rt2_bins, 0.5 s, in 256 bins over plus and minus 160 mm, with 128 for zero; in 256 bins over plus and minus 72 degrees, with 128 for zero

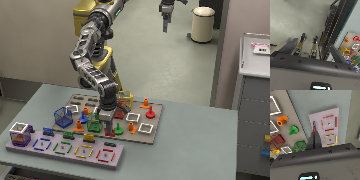R 281 -731 117, 0 0 -100, 0 -100 0, 2. L 400 -53 307, 0 0 -100, 0 -100 0, 110. Base. Camera 676 -1867 1123, -20 80 -56, 97 24 0

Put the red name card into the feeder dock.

0 128 128 110 128 128 128 247 128 128 128 128 128 128 0 128 128 128
